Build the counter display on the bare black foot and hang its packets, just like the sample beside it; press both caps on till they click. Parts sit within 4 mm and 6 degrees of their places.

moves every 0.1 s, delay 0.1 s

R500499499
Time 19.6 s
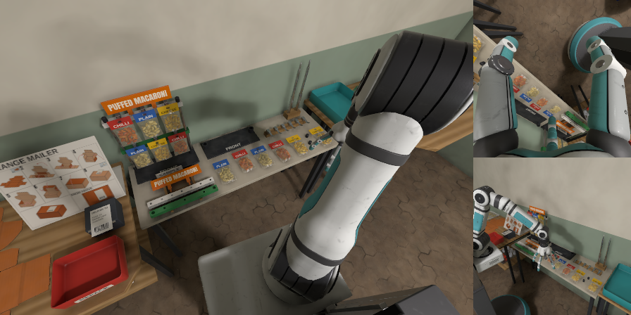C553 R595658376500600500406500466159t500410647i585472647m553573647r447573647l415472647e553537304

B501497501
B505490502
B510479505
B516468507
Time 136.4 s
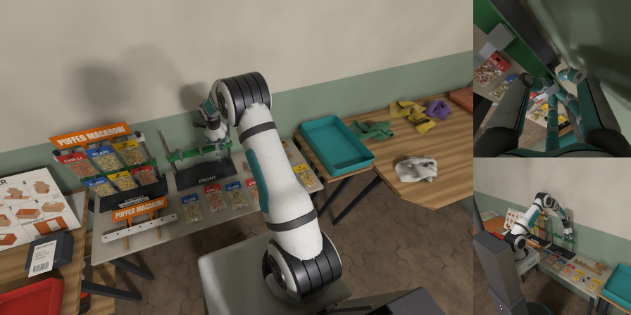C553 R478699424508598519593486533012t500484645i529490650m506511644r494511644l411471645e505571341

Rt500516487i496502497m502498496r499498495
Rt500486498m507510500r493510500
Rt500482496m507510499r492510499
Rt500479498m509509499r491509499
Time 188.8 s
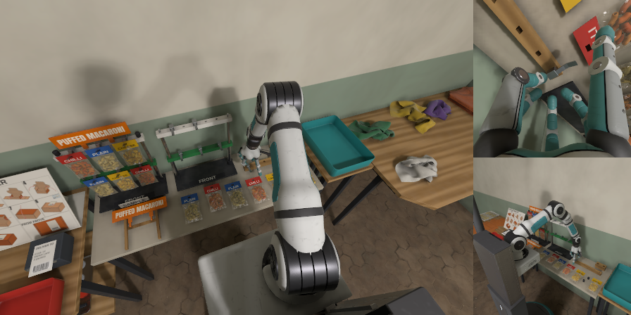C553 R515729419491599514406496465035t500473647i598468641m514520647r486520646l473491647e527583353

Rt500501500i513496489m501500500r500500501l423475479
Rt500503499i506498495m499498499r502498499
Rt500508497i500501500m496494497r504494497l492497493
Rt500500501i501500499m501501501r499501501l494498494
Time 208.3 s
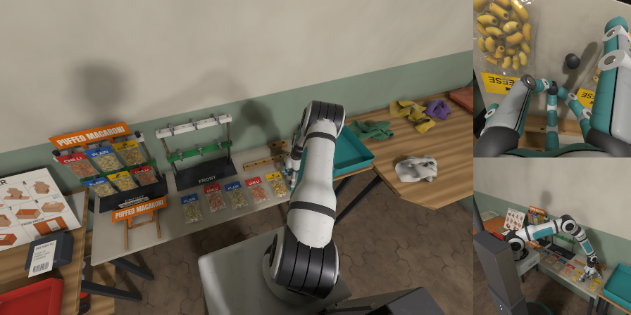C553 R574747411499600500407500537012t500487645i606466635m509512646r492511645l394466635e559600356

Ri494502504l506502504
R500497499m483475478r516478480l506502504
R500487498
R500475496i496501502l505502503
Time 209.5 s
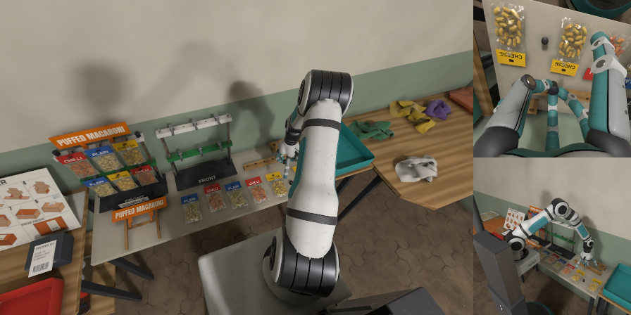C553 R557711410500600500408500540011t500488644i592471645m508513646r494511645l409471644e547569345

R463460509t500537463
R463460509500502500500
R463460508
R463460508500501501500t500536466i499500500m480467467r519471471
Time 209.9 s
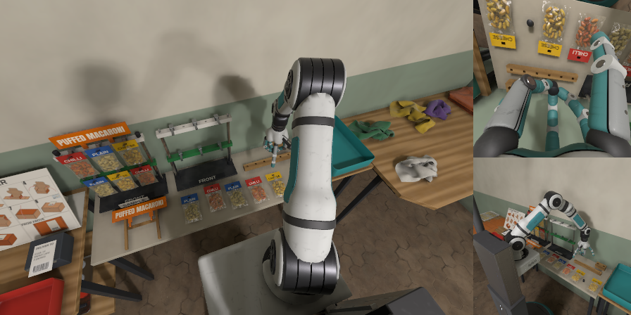C553 R543696413501600500410500543011t500488644i591471645m508513646r494511645l411471645e540563341

R463460509500502501500t500532472i498500501m482470472r517474476l502500501
R463460509t500528478m485473477r514477481
R463460509500502500500i498500500l501500501
R464460508i499500500
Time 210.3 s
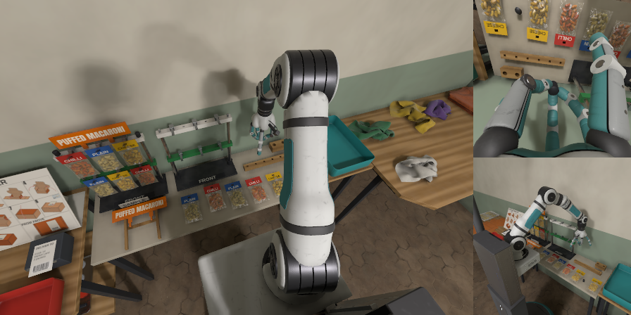C553 R526679417500600500411500545011t500487645i590471645m508513646r493511645l412471646e532556336

R464460508500501501500l499500500
R464460509500502501500m485473477
R464461509t501530475m484471474r515476479l499500499
R464460508500501500500t501529478m485473477r513478482
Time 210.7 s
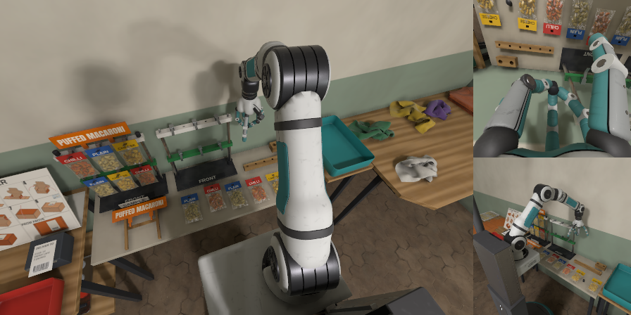C553 R510661421500600500412500547011t500487645i589471645m509512646r493511645l412471646e526552331

R464460508500502500500
R466463509t501529478
R472478510500501501500t501529477m485472476
R479493512500501501500t501532472m483470472r516475478
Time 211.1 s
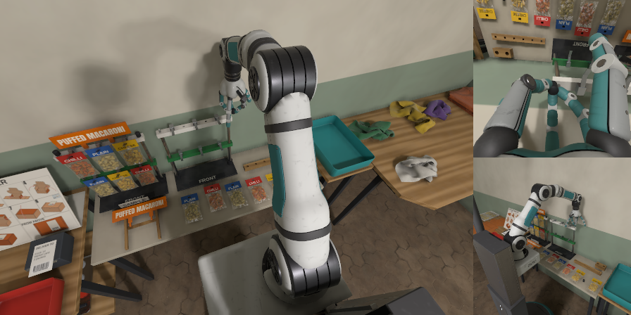C553 R494645425500600501413500549011t500487645i589471645m509512646r493511645l411471645e521553330

R488505511t501536468m481468468r517473474
R496509508t501532473i499501500m483470473r515476479l501500501
R500506503t501529477m485473476r513478482
Rt501529477
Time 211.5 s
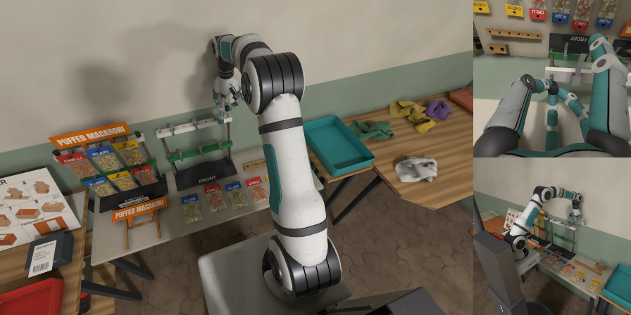C553 R489648429500600500413500550011t500487645i588471645m509512645r494510645l411471645e518558334

Rt501529477
hold
hold
Rt501529477i501500500m485472476r512478482l499500499
R502500499
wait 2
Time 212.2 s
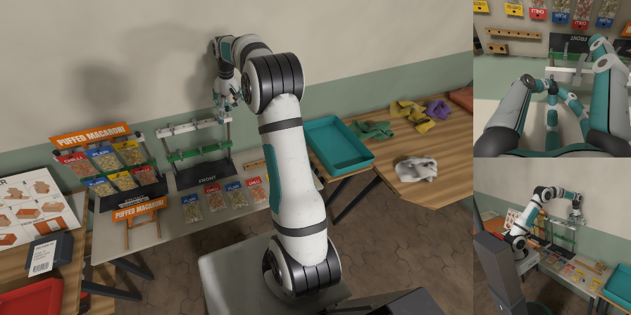C553 R490648429500600500413500550011t500487645i589471645m509512645r493510645l412471645e518558335

R502499499
hold
Rt501530477r512479483
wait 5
R501504499t501530477r511479484
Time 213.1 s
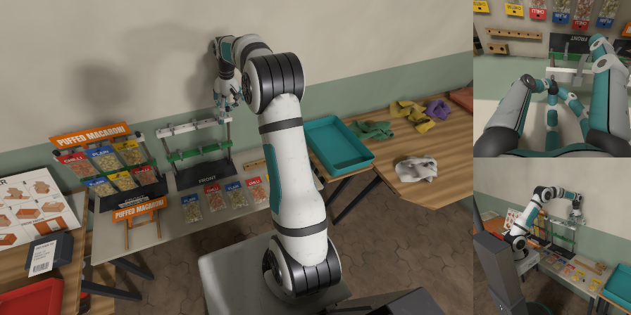C553 R490648429500600500413500550011t500487645i589471645m509512645r493510645l411471645e518557335

R501509499t501530477
R501509499t501530477
R501506499t501530476m485472475
R501504499t501530476
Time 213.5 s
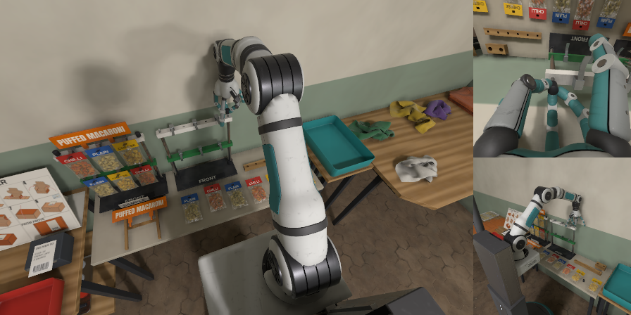C553 R490651429500600500413500550011t500487645i589471645m509512645r493510645l411471645e518558335

R501503499t501530476
R501502499t501530476
Rt501530476
Rt501530476r510479484
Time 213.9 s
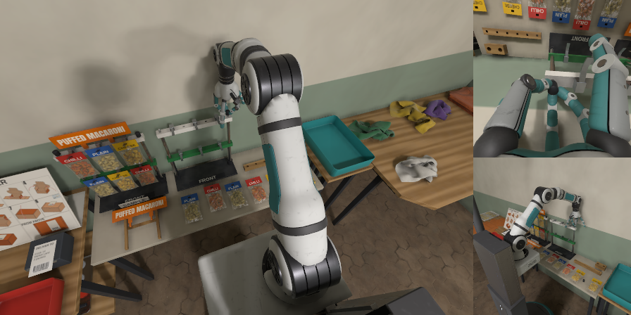C553 R490653429500600500413500550011t500487645i589471645m509512645r493510645l411471645e517559336

Rt501530476
R501499499t501530476
R501503499t501530476r511480485
R501506499t501530476
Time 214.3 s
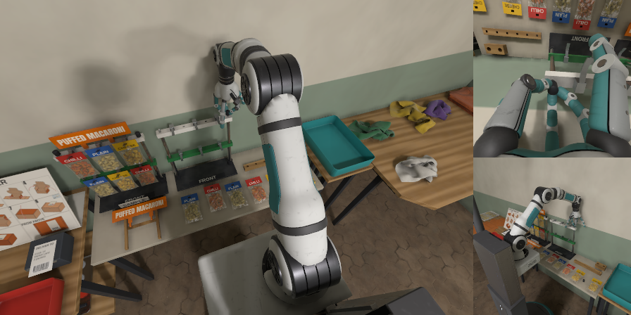C553 R490653429500600500413500550011t500487645i589471645m509512645r493510645l411471645e517559336

R501505499t501530476
Rt501530476r510480485
Rt501530476
Rt502530476
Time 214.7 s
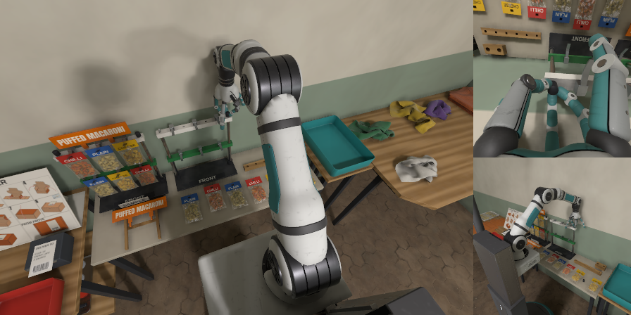C553 R490655429500600500413500550011t500487645i589471645m509512645r493510645l411471645e517559336

Rt501524483m487478482r508484489
Rt500509495m496492495r503494497
Rt500499500m501500500r500501500
hold
Rt500500499m500500499r500500499
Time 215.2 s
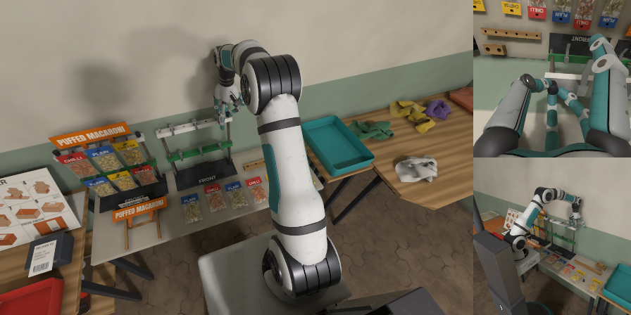C553 R490655429500600500413500550015t500484646i589471645m510513646r492511646l411471645e517559336

Rt500500499m500500499r499500499
Rt500498499m501502499r498502499
Rt500495500i508497496m503505500r495506500l492497496
Rt500493500i515495491m504506501r495506501l487496492
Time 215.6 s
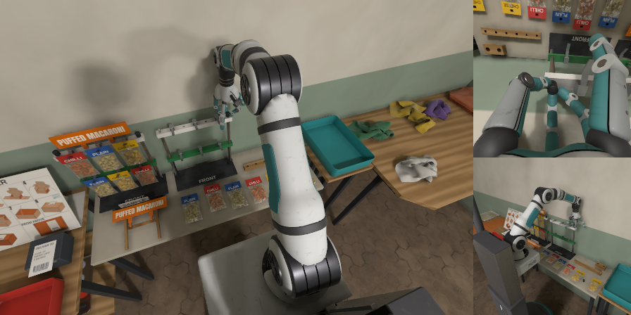C553 R490655429500600500413500550017t500483646i589471645m510514645r491512645l411471645e517559336

Rt500495501i518494488m503504501r496505502l487496492
Rt500498501i514495490l487496491
Ri509497493m500500501
Ri506498495l493498495
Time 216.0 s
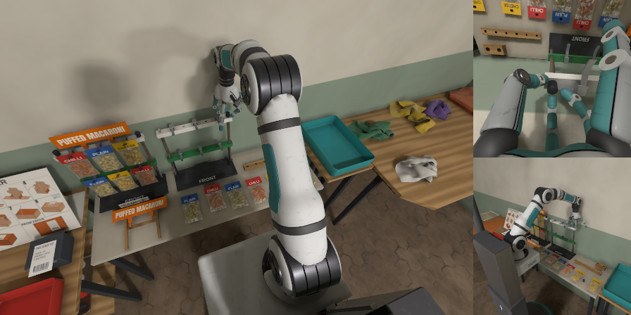C553 R490655429500600500413500550030t500477646i606466635m514519646r487518646l398467637e517559336

Ri504499496l495498496
Ri503499497l495498496
R501498499
R502491499
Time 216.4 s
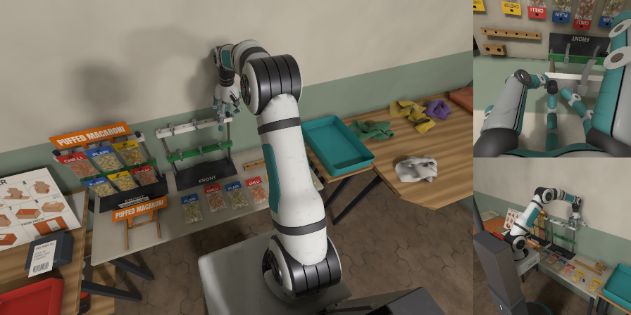C553 R490655429500600500413500550030t500477647i612464630m514519647r487518646l390464631e517559336

R502484498l499500499
R502484498
R502488498
R502493499
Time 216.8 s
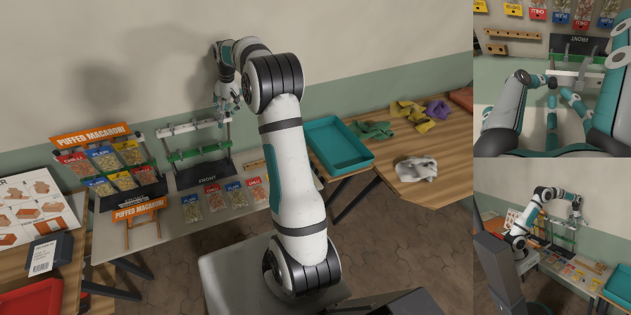C553 R490650429500600500413500550030t500477647i612464629m513519647r487518646l388464629e518557334

hold
R501499499
hold
Rt500502500m499498500r501499500
Rt500505500m497496500r503496500
Rm497496500
